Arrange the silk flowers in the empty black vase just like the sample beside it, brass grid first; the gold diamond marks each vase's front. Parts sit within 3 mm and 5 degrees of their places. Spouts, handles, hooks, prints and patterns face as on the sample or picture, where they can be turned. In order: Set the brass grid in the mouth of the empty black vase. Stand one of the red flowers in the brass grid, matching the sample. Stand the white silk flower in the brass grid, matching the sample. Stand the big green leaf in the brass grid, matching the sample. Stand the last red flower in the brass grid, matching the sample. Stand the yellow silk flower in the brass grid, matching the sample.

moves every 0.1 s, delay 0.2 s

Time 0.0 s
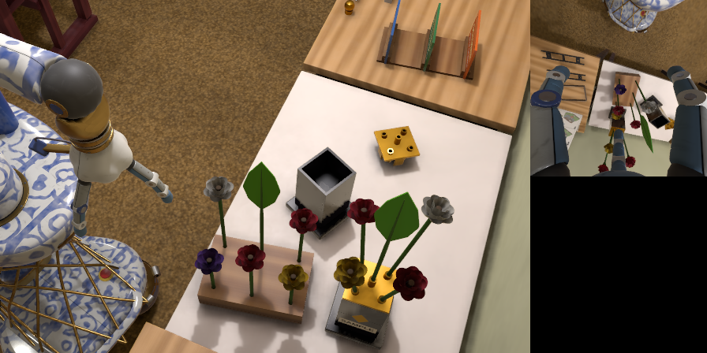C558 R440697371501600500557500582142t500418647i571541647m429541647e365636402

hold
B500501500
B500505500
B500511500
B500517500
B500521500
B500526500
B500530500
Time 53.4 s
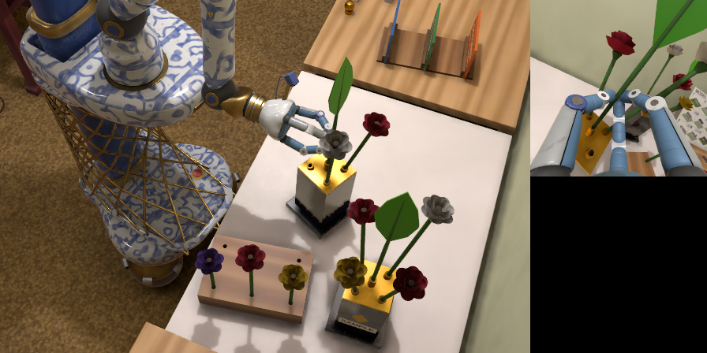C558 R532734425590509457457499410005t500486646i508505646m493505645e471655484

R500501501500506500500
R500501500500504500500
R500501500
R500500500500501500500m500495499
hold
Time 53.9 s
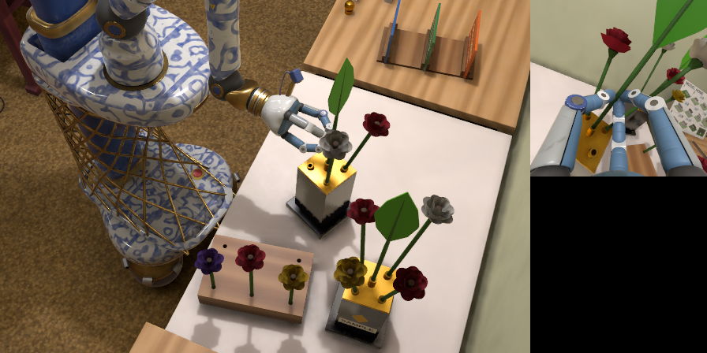C558 R532734425585509448448499415006t500486646i508505647m493505645e471654488

hold
R500501500500502500500
R500501501500503500500
R501501501500503500500
R501501500500503501500
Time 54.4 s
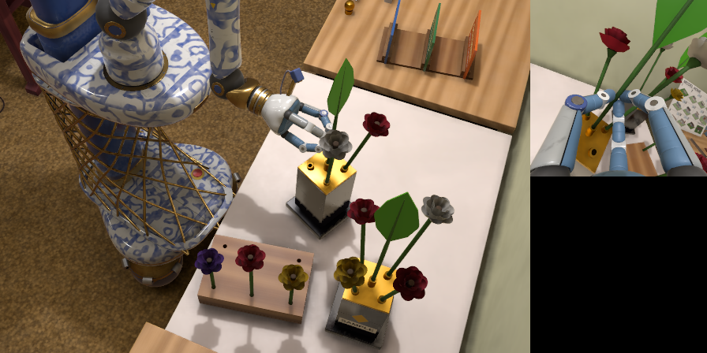C558 R532734425584509446446499416006t500486646i508505647m492505645e471654489

hold
hold
hold
R500500500
hold
hold
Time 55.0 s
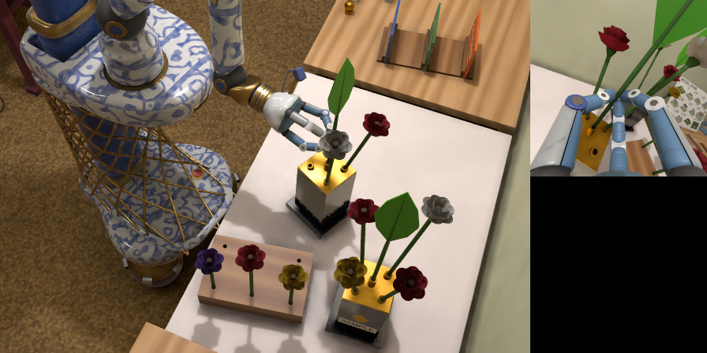C558 R532734425582510443443499418006t500486646i508505647m492505645e471654490

hold
R500500500
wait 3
Rt500505498i498496498m500497499
Rt500502500i499499500m500499500
Rt500499500i501500500m499500500
Rt500499500i501501500m499501500
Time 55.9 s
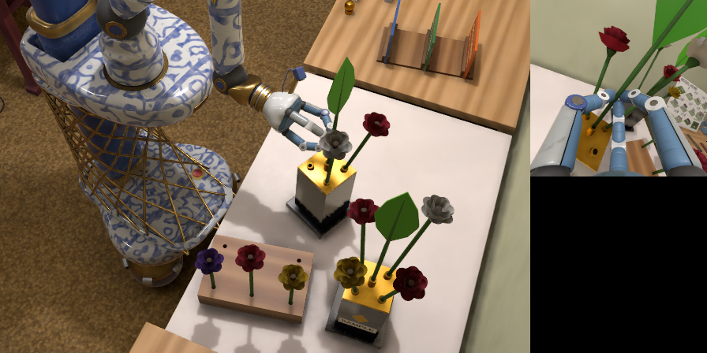C558 R532734425582510443443499418006t500486647i508505647m492505645e471654490

Rt500498500i502501500m498501500
Rt500498499i503501499m497501500
Rt500494499i508504499m493503500
Ri508504500m492504501
Rt500497500
hold
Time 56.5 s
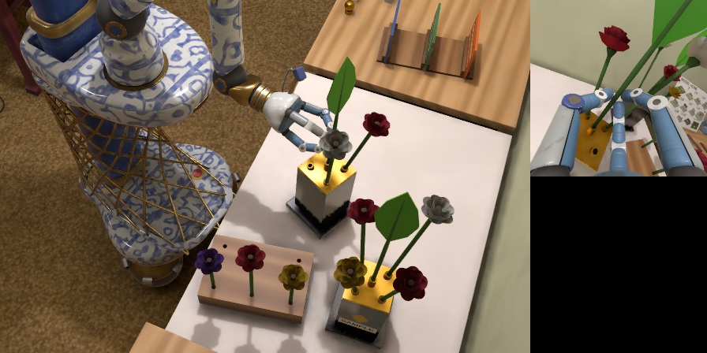C558 R532735425582510443443499418014t500482646i511507646m489507645e471654490

hold
Rm499501500
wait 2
R494500503
R488501506
R487503504499501499500
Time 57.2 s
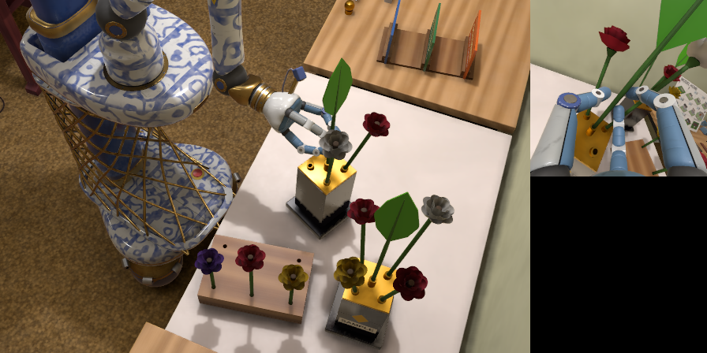C558 R532734425582510443443499418025t500479646i518510647m482511646e470653490

R488505500499502499500
R486512493500505500500
R482520485500509500500
R479527478500512500500
R476531473500515500500e528531489
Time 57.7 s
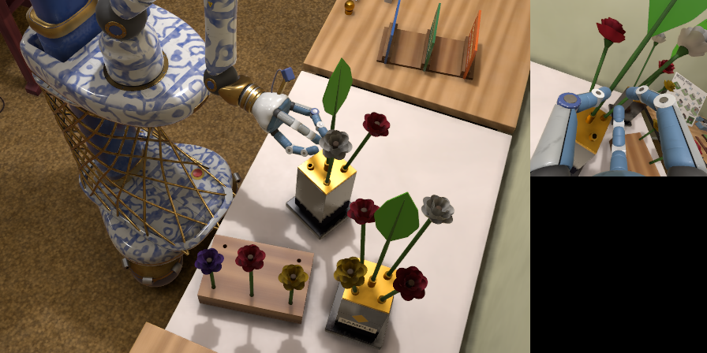C558 R525737425580509440440499420025t500479646i518510647m482511646e473655489

R474530470500516499500e526533487
R474528468500516499500e521531484
R475525464500517500500
R475522462500517500500
R475518460499517500500
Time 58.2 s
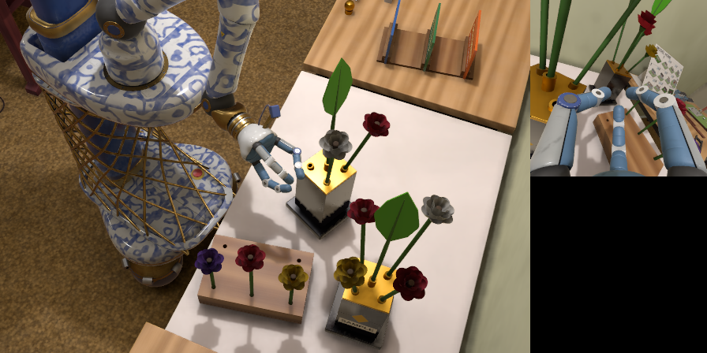C558 R512753410561508421421500438025t500479646i518510647m482511646e486671482

R476514458499517500500
R477512457500516500500e501515482
R477510458500516500500e500513483
R482507464500514499500e498510485
R487506471500510499500e498508487
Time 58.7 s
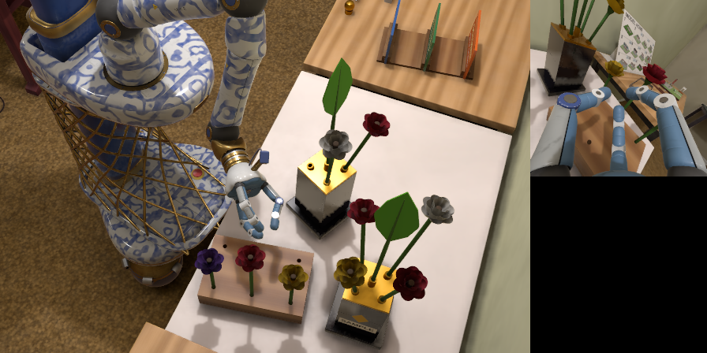C558 R498763387534507406406500465025t500479646i518510647m482511646e489683471

R492503480501506500500e498505492
R496501489501504501500e499501497
R499500496
R500500499500500500500
hold
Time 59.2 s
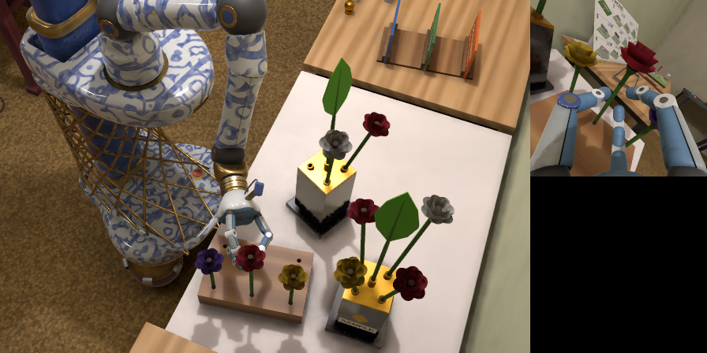C558 R491766372518507402402500482025t500479646i518510647m482511646e488687465

R500499500
hold
hold
R501499493
R502499487
R502500487
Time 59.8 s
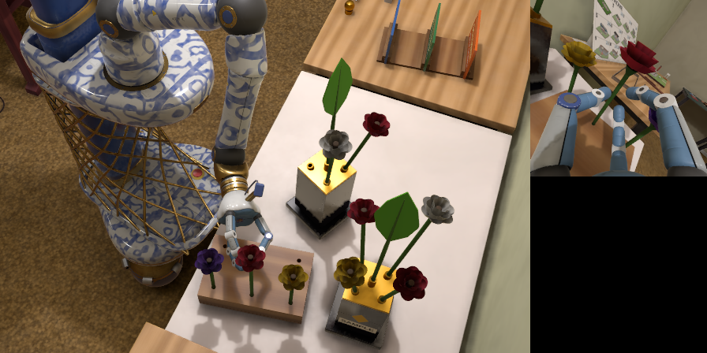C558 R491766372518507402402500482025t500479646i518510647m482511646e488687464

R502500491
R501500495
hold
hold
Rt500502500i498498500m501499500
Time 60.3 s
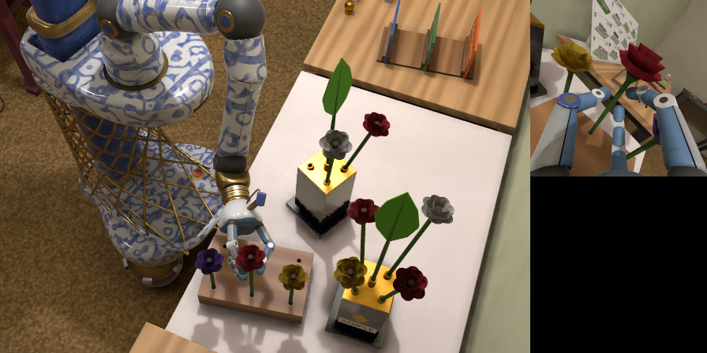C558 R492766367518507402402500482025t500479646i518510647m482511646e488688462

Rt500505500i496497500m503498500
Ri496497500
Rt500505500i495498500m503498500
Rt500505500i495498500m503498500
Ri495497500m503498500
Rt500505500i495497499m503498500
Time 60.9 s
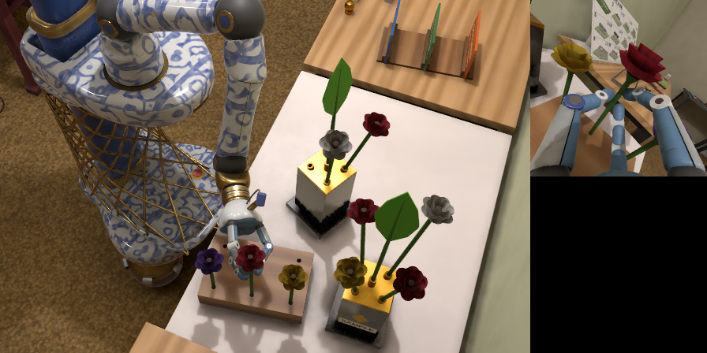C558 R492766367518507402402500482016t500484646i513508647m485509646e488688462

Rt500499500i495496499m504498500
Ri494496499m499500500
Ri497497499m499500500
Rt500507498i497497498m503498498
Rt500511496i494496496m508495496
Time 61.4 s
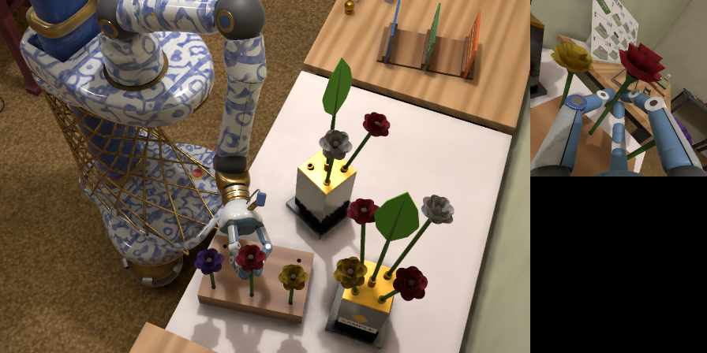C558 R492766367518507402402500482010t500484647i508505647m488507647e488688462

hold
Ri495494495m505496497
Rt500507497i496493496
Rm503495498
hold
